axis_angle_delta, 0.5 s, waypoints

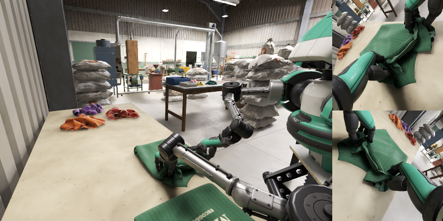R 432 39 847, 8 -3 -100, 93 -37 8, 3, tips 18 53 121, 21 72 125, 4 70 125, -13 66 121, -28 69 109. L 560 158 840, 2 -4 -100, -42 91 -5, 3, tips 16 -48 123, 21 -68 125, 4 -64 125, -12 -57 122, -28 -59 110. Base. Camera 411 680 1268, 29 -91 -29, -95 -31 1

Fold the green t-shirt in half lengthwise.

right position: 0.0 0.0 0.6; rotation: -0.41 0.91 0.08 0.4; gripper: 0.0; thumb: 0.3 2.6 -1.7; index: -0.1 -1.8 -0.5; middle: 0.1 -1.0 -0.3; ring: 0.1 -0.1 -0.1; little: 0.0 0.0 0.0
left position: -0.1 0.2 0.2; rotation: 0.67 0.74 0.05 0.9; gripper: 0.0; thumb: 0.5 -3.2 -2.1; index: -0.1 2.0 -0.6; middle: 0.0 1.2 -0.4; ring: 0.0 -0.3 0.0; little: 0.0 -0.3 0.0
base: 0.0 0.0 0.0
